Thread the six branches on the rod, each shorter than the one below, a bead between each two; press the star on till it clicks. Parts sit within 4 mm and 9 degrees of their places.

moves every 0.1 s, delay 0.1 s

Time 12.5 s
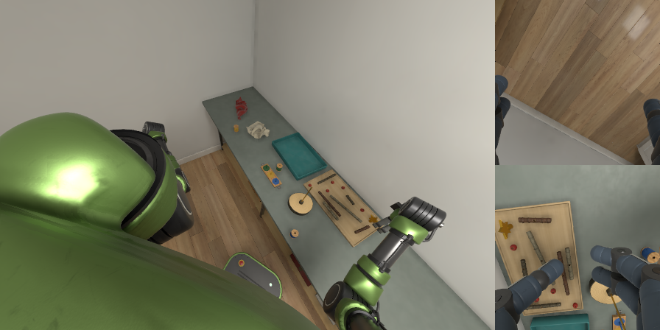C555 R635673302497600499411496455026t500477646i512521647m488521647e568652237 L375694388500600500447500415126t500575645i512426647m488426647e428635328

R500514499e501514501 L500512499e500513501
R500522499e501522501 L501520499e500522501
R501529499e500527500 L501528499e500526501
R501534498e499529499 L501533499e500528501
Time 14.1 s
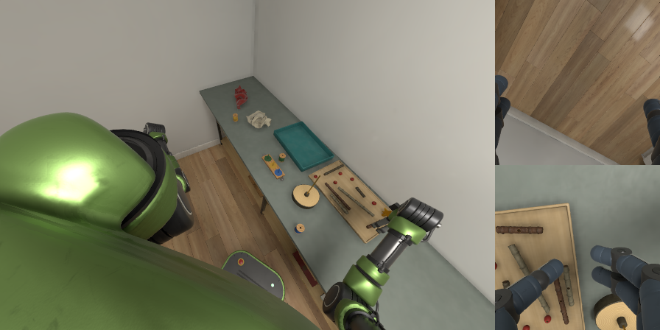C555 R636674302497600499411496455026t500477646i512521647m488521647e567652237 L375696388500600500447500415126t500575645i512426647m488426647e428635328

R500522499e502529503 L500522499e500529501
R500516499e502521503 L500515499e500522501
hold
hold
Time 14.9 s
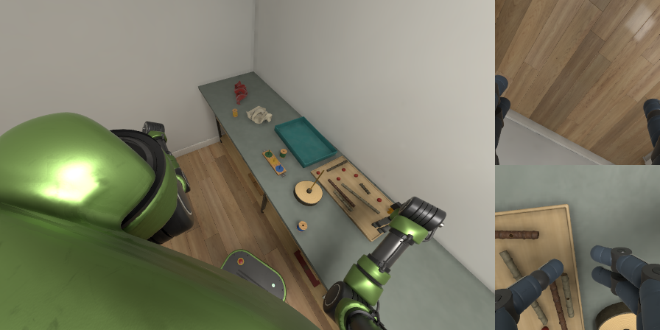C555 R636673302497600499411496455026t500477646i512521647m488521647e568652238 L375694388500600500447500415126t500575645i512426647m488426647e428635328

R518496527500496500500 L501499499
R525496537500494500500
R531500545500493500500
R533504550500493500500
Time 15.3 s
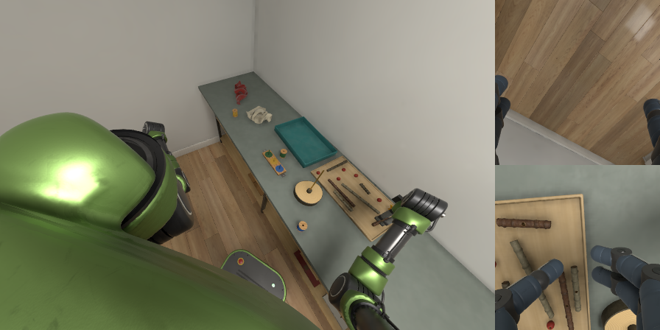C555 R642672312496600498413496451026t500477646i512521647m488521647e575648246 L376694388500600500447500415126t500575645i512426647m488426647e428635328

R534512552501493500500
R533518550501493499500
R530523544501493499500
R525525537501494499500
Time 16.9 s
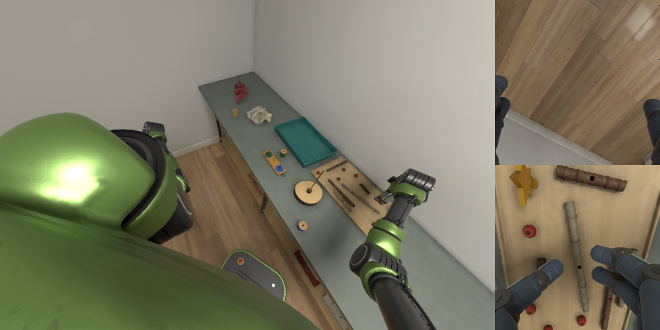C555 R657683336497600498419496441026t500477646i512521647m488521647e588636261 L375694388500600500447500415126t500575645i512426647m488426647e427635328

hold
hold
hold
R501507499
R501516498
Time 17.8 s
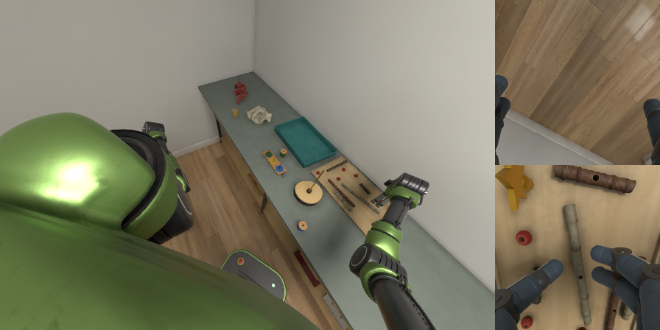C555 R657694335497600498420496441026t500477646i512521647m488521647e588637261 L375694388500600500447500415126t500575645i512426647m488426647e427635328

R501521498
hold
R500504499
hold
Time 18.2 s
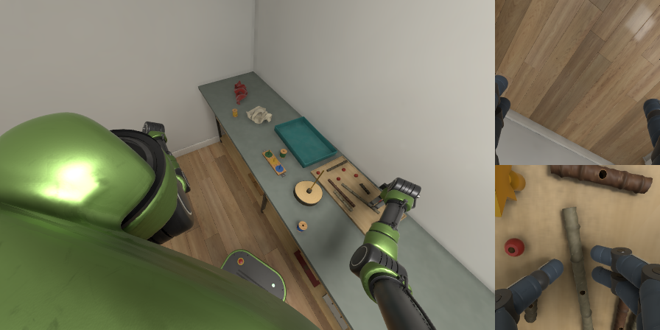C555 R658698335497600498419496441026t500477646i512521647m488521647e588636261 L375694388500600500447500415126t500575645i512426647m488426647e427635328

hold
hold
R500505499
R500510500
R500514500
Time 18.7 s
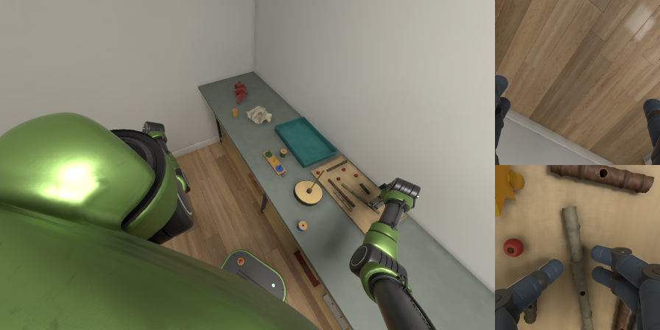C555 R658699335497600498419496441026t500477646i512521647m488521647e588636261 L375694388500600500447500415126t500575645i512426647m488426647e427635328

R500514499
R500513499
R500512499t500505500i500496500m500496500
R500510499t500506500i500495500m500495500
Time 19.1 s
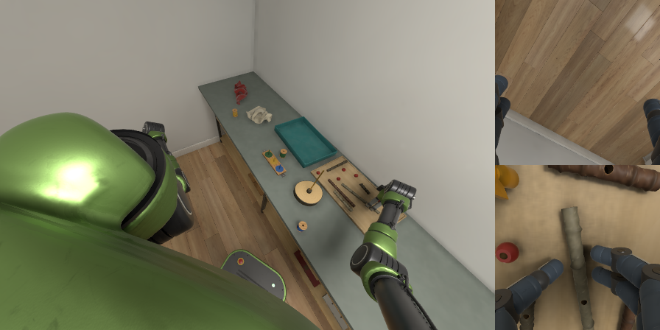C555 R658704335497600498419496441026t500478646i512521647m488521647e588636262 L375694388500600500447500415126t500575645i512426647m488426647e427635328

R500507499i500495500m500495500
Rt500506500i500495500m500495500
Rt500506500i500495500m500495500
Rt500506500i500495500m500495500
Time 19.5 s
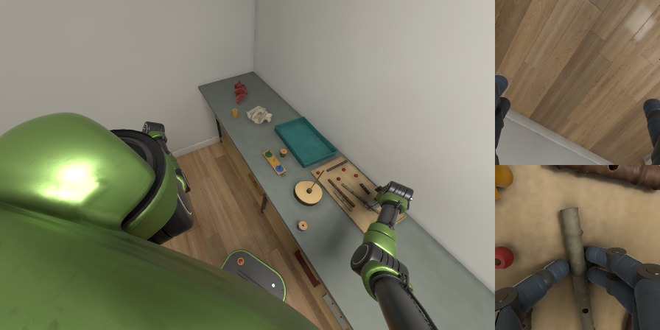C555 R658706336497600498419496441012t500485646i512515647m488515647e589636262 L375694388500600500447500415126t500575645i512426647m488426647e427635328

R500501498t500501500i500495500m500499500
Rt500505498i500497499m500497499
Rt500511495i500493497m500492497
Rt500517492i500489495m500488495
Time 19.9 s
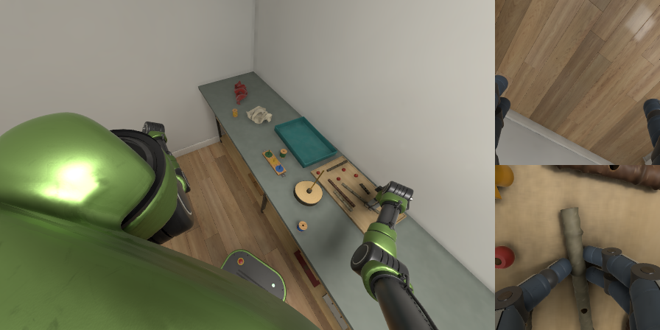C555 R658706336497600498419496441011t500486646i512513647m488514647e589636262 L375694388500600500447500415126t500575645i512426647m488426647e428635328

Ri500488494m500487494
Rt500516493i500488495m500487495
hold
R500498498
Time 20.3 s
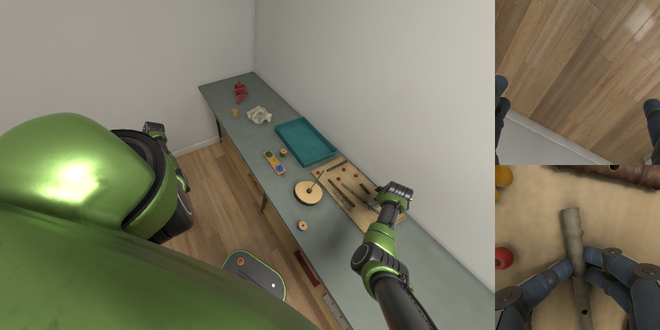C555 R658706336497600498419496441009t500488645i512513646m488514646e589636262 L375694388500600500447500415126t500575645i512426647m488426647e428635328

R499489498
R498477499
R490461500500499500500
R480450501500498500500
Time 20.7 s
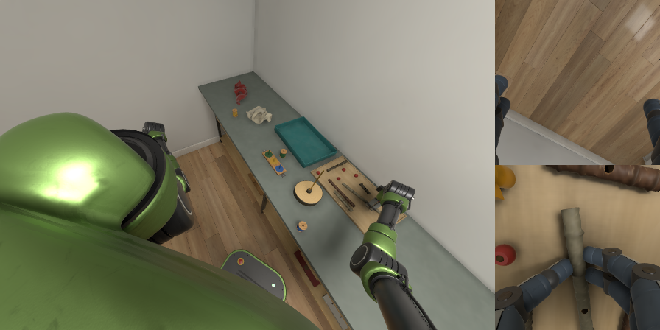C555 R656699335497600498420496441009t500488645i512513646m488514647e587637261 L375694388500600500447500415126t500575645i512426647m488426647e427635328

R467443501500497500500
R456441502500496501500
R450441502500496501500
R447441502500495501500
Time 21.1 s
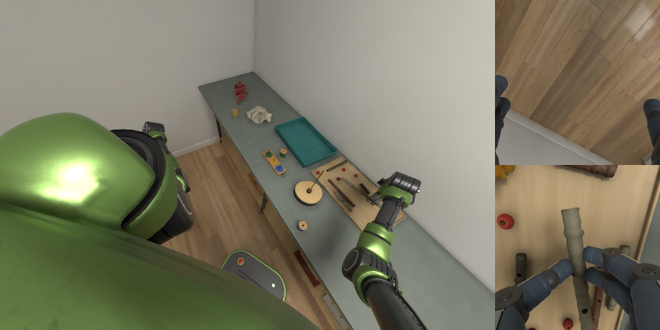C555 R644681337497600498422497438009t500488645i512513646m488514647e581641259 L375694388500600500447500415126t500575645i512426647m488426647e428635328

R446442502499495501500
R446441502499495502500
R445442502499495502500
R445441502499496502500
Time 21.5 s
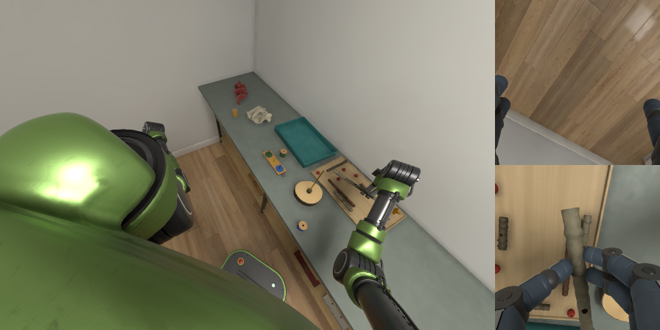C555 R627664338496600497425496433009t500488645i512513646m488514647e576642259 L375694388500600500447500415126t500575645i512426647m488426647e428635328

R445442502499495502500
R443444503499495502500
R438451503499495502500
R434460504500495501500
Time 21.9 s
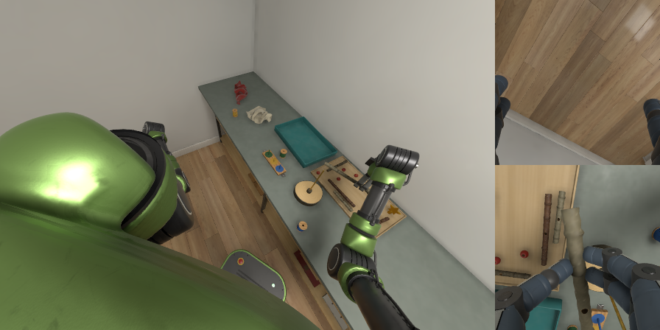C555 R609647339495600496429494430009t500488645i512513646m488514647e571641264 L375694388500600500447500415126t500575645i512426647m488426647e428635328

R434472503500496501500
R439483503500496501500
R452492501
R466497501499498501500
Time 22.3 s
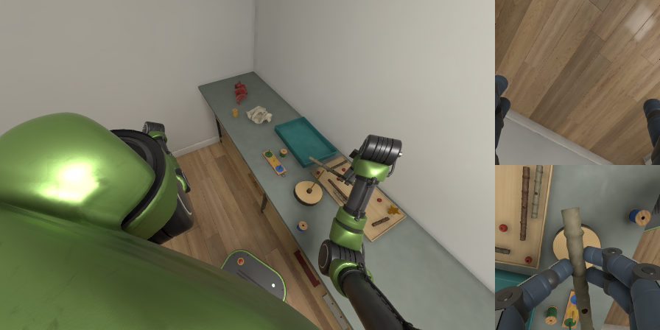C555 R593642340495600496432494427009t500488645i512513646m488514647e565641266 L376694388500600500447500415126t500575645i512426647m488426647e428635328

hold
R491500499500499501500
hold
hold
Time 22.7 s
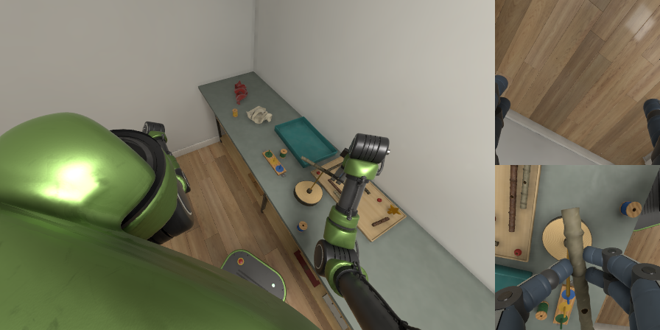C555 R588642340494600496433493426009t500488645i512513646m488514647e563642266 L376694388500600500447500415126t500575645i512426647m488426647e428635328

hold
hold
R504501504
R508503509
R510504511
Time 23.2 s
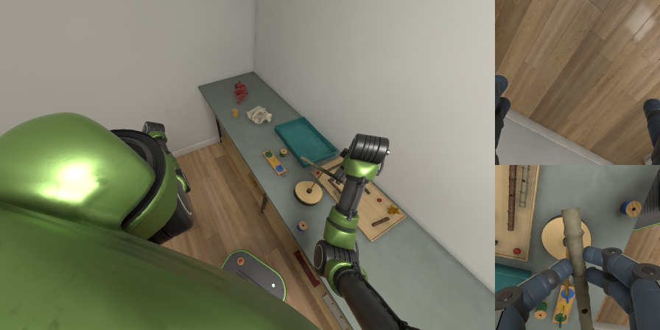C555 R588642341494600496433493426009t500488645i512513646m488514647e563641267 L376694388500600500447500415126t500575645i512426647m488426647e428635328

R510505510
R507506506
R504507502
R501509500
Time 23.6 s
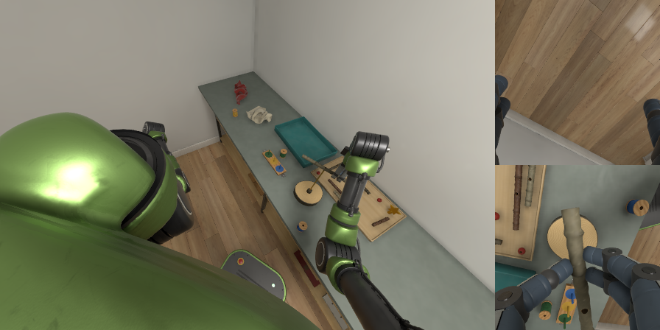C555 R591644344494600496433493426009t500488645i512513646m488514647e564641268 L376694388500600500447500415126t500575645i512426647m488426647e428635327

R500511499
R500518498
R500526498t500515494i500487495m500486495
R501539498
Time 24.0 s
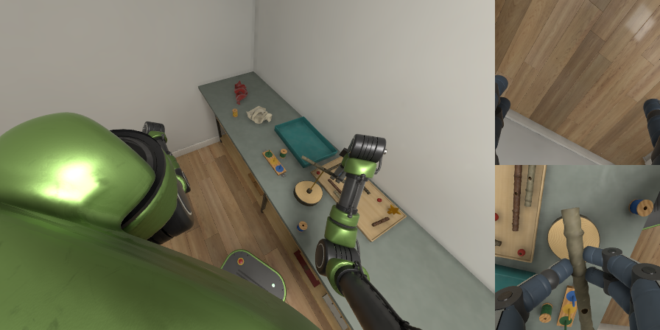C555 R591649344494600496433493426009t500488645i512513646m488514647e563642265 L376694388500600500447500415126t500575645i512426647m488426647e428635328

R500549498
R500555499
R500559499
R500560499
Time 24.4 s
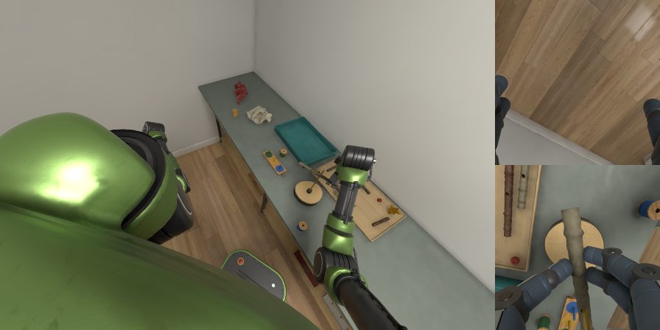C555 R591663344494600496433493426009t500487645i512513646m488513647e561646259 L376694388500600500447500415126t500575645i512426647m488426647e428635328

R500560498
R500560498
R500557498
R500548498
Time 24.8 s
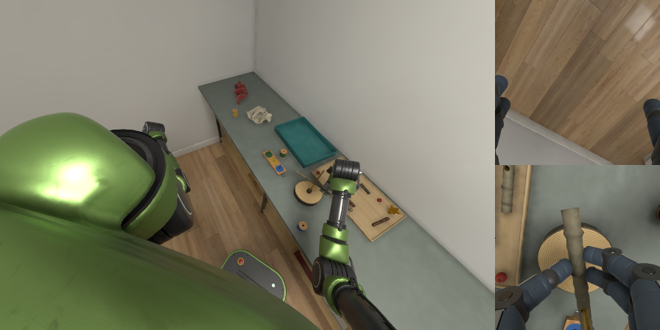C555 R591684344494600496433493426009t500487645i512513646m488513647e560648253 L376694388500600500447500415126t500575645i512426647m488426647e428635328

R500537498t500511495i500490496m500490495
R500524498t500504499i500497499m500496499
R501514499t500499500i500501500m500501500
R501506499500500500500t500498500i500502500m500502500
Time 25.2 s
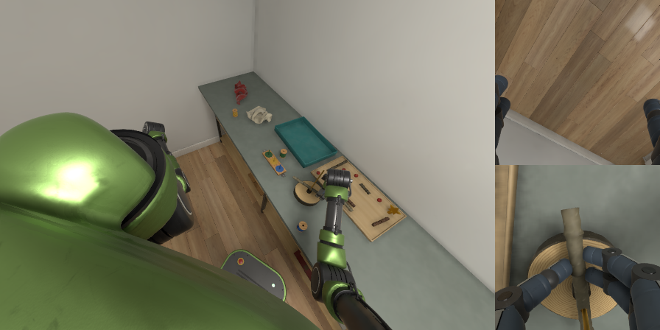C555 R591693344494600496433493426010t500487646i512513647m488514647e559649251 L376694388500600500447500415126t500575645i512426647m488426647e428635328

R501502499t500497500i500503500m500503500
Rt500496500i500504500m500504500
Rt500493500i500506500m500506500
hold
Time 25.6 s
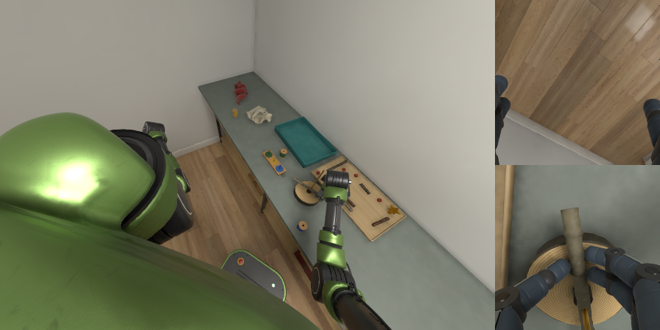C555 R591694344494600496433493426017t500483646i512517647m488517647e559649251 L376694388500600500447500415126t500575645i512426647m488426647e428635328

hold
Rm500501500
hold
R500498499
R503490497
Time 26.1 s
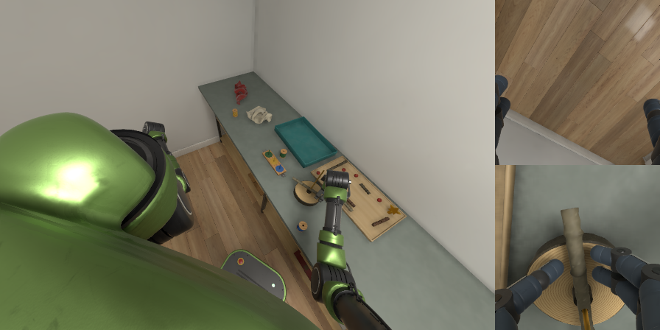C555 R591694344494600496433493426026t500478646i512521647m488521647e559649251 L376694388500600500447500415126t500575645i512426647m488426647e428635328

R509481498501502501500t500498500i500502500m500501500
R521476506503506504500
R533477517506512508500
R543484528508516510500
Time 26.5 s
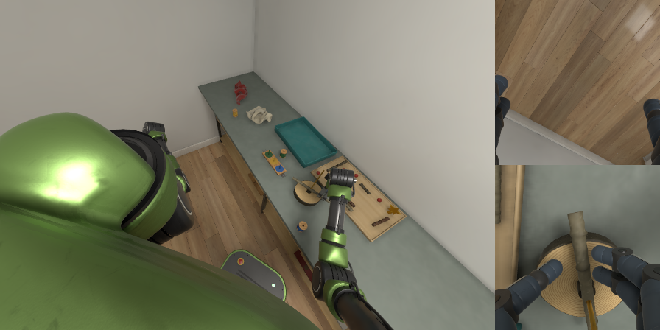C555 R596688346491600498429492430029t500476646i512522647m488522647e562648254 L376694388500600500447500415126t500575645i512426647m488426647e428635328

R548491535510519512500
R549499539511520512500
R550505539512521511500
R549511539513522510500
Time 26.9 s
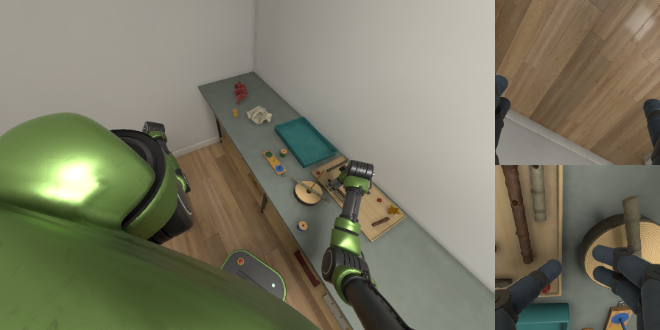C555 R610687358479597512418489444029t500476646i512523647m488522647e571642263 L376694388500600500447500415126t500575645i512426647m488426647e428635328

R549516538514522510500
R546522537514521509500
R542526534513519507500
R533524526510515505500
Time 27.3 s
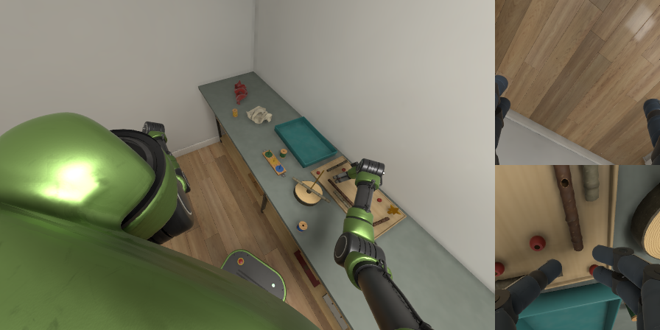C555 R624693370474592530408486462030t500476646i512523647m488522647e580633271 L375694388500600500447500415126t500575645i512426647m488426647e428635328

R523519518507510503500
R513512509
R506506503503503500500
R502502500
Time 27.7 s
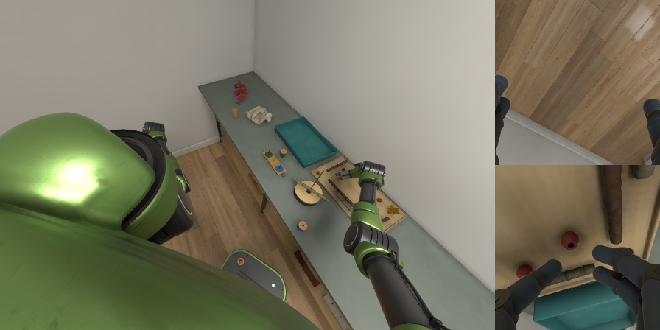C555 R630698375474589537406486470030t500476646i512523647m488522647e584628276 L375694388500600500447500415126t500575645i512426647m488426647e427635327

R500500499501501500500
R500499499
hold
R500499499
R500502500500504500500
R499505501500507500500
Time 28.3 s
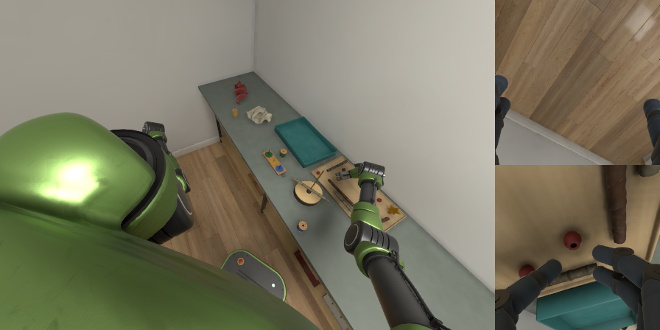C555 R630698376475589538406486470030t500476646i512523647m488522647e584628276 L375694388500600500447500415126t500575645i512426647m488426647e428635327

R499510501500507500500
R499513500
R500515499
R500515498t500505500i500496500m500495500
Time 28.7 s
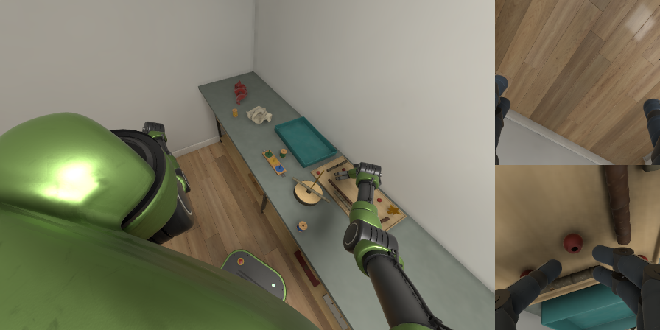C555 R630702376477589540404486477030t500476646i512523647m488522647e584627277 L375694388500600500447500415126t500575645i512426647m488426647e428635327

R500512498t500506500i500495500m500494500
R500508498i500495500m500494500
Rt500505500i500495500m500495500
Rt500503499i500498499m500497499
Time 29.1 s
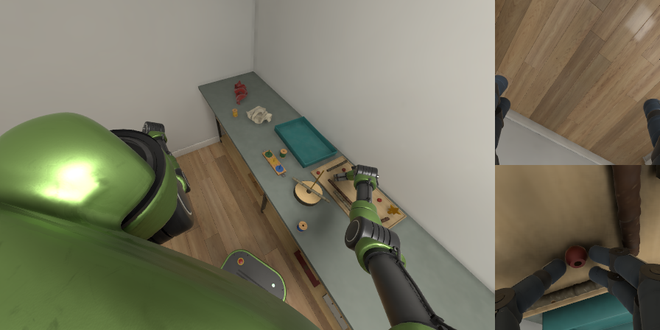C555 R630705376478589540404486477018t500482646i512518647m488516647e584625279 L375694388500600500447500415126t500575645i512426647m488426647e428635327

Rt500507497i500495498m500494497
Rt500509496i500493497m500493497
Rt500507497i500493498m500495498
Rt500509497i500490497m500494498
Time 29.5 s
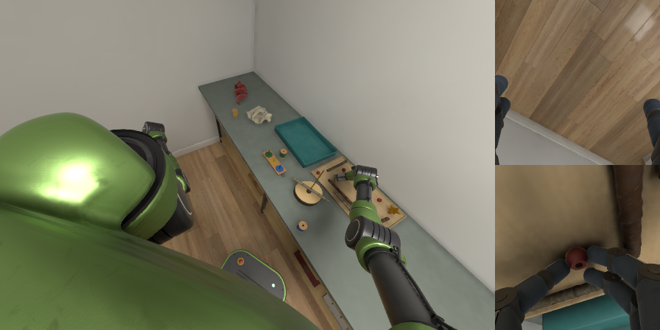C555 R630706376478589540404486477011t500485644i512517646m488510645e585625279 L375694388500600500447500415126t500575645i512426647m488426647e428635328

Rt500510497i500489497
Rt500509497
Ri500490497
Rt500506498i500491497m500500501
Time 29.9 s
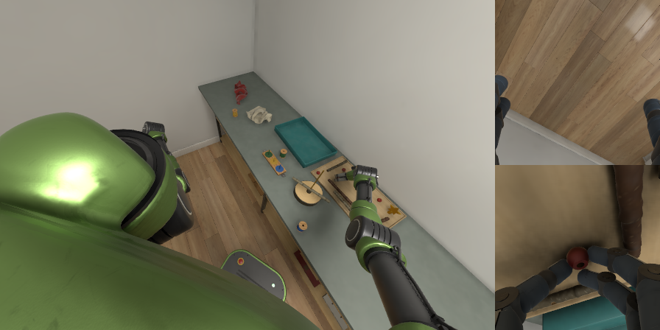C555 R630705376477589540404486477008t500487644i512518646m488506643e585625279 L375694388500600500447500415126t500575645i512426647m488426647e428635328

Rt500505499m500501501
Rt500504499i500492498m500502501
R500498498t500503499i500493498m500503501
R500491498t500502499i500494498
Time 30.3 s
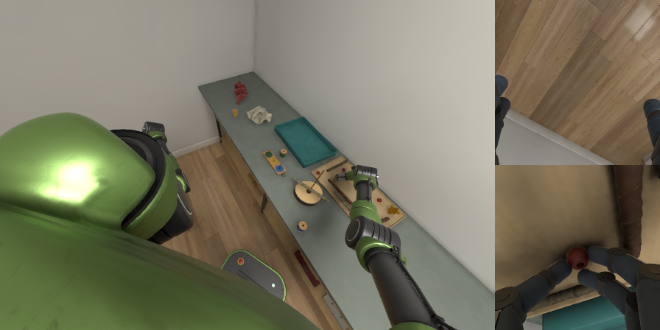C555 R630705376477589540404486477010t500486645i512518646m488507644e585625279 L375694388500600500447500415126t500575645i512426647m488426647e428635328

R499480498i500495499m500503501
R495465496t500501500m500503501
R489452494t500500501m500503501
R480445489500499500500
